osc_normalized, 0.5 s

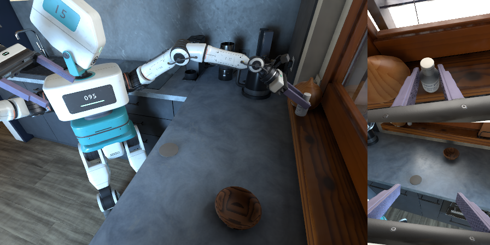R 336 -64 363, 37 66 -65, 82 -56 -11, 128. L 601 787 187, 59 58 -56, 70 -71 0, 41. Camera 1010 74 613, -74 31 -59, 43 90 -6

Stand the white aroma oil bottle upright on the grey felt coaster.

[0.272, 0.492, -0.317, 0.107, -0.090, 0.119, -0.70, -0.193, -0.634, 0.072, 0.002, -0.003, -0.294, 0.51]
